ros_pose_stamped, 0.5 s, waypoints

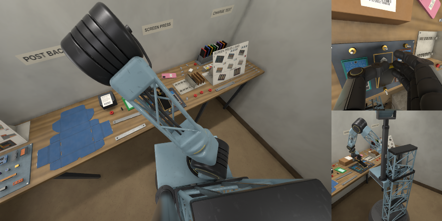R 636 175 89, 19 -35 -92, 27 -88 39, 8, tips 0 -5 166, 30 27 178, 0 26 178, -30 26 178. Base. Camera 11 195 806, 52 -7 -85, -14 -99 0
pose: {position: {x: 0.6365, y: 0.1755, z: 0.0891}, orientation: {x: 0.967, y: 0.153, z: 0.067, w: 0.193}}
gripper: {position: 0.0079}
thumb: {thumb_x: 0.0000, thumb_y: -0.0051, thumb_z: 0.1658}
index: {index_x: 0.0303, index_y: 0.0267, index_z: 0.1781}
middle: {middle_x: 0.0000, middle_y: 0.0260, middle_z: 0.1776}
ring: {ring_x: -0.0303, ring_y: 0.0259, ring_z: 0.1776}
base: {forward: 0.0000, left: 0.0000, turn_left: 0.000}

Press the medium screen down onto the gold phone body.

pose: {position: {x: 0.6184, y: 0.1631, z: 0.0802}, orientation: {x: 0.960, y: 0.176, z: 0.040, w: 0.214}}
gripper: {position: 0.0164}
thumb: {thumb_x: 0.0000, thumb_y: -0.0145, thumb_z: 0.1712}
index: {index_x: 0.0303, index_y: 0.0264, index_z: 0.1780}
middle: {middle_x: 0.0000, middle_y: 0.0261, middle_z: 0.1776}
ring: {ring_x: -0.0303, ring_y: 0.0271, ring_z: 0.1785}
